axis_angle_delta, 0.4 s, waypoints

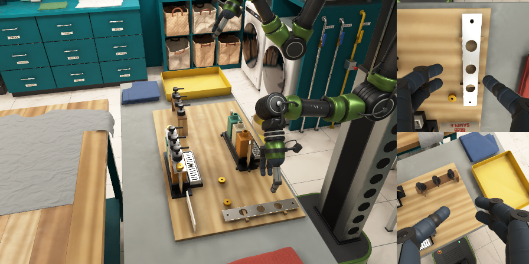R 515 -303 406, 43 -25 -87, -35 -93 9, 36, tips 0 -27 146, 12 25 146, -12 25 146. L 494 295 132, 0 3 -100, 11 99 3, 57, tips 0 38 145, 12 -37 146, -12 -37 146. Base. Camera 856 943 835, -16 -79 -59, -98 21 -1

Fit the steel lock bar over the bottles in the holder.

right position: 0.0 0.0 0.0; gripper: 3.6; thumb: 0.0 -0.1 0.0; index: 0.0 0.0 0.0; middle: 0.0 0.0 0.0
left position: 2.9 2.2 -4.1; rotation: -0.22 -0.06 0.97 6.7; gripper: 5.8; thumb: 0.0 0.0 0.0; index: 0.0 -0.1 0.0; middle: 0.0 -0.1 0.0
base: 0.0 0.0 0.0
